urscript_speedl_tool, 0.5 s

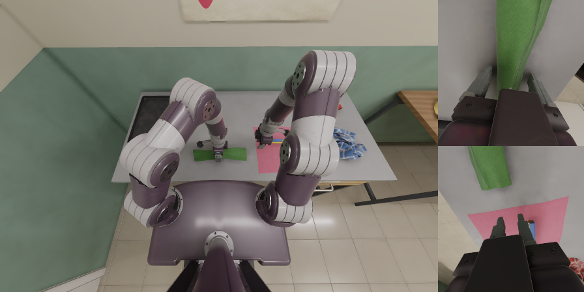R 216 676 370, 0 100 1, 1 -1 100, 30. L -4 735 344, 0 100 1, -1 1 -100, 80. Base. Head 0 62. Camera 1559, 0 88 47, 100 0 0

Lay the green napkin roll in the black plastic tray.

speedl(in_tool([0.000, 0.002, 0.000, 0.00, 0.00, 0.00]), a=5) # right
rq_move(174) # right
speedl(in_tool([0.000, 0.000, 0.008, 0.00, 0.00, 0.00]), a=5) # left
rq_move(39) # left
set_base([0.000, 0.000, 0.000])
set_head([0.00, 0.00])
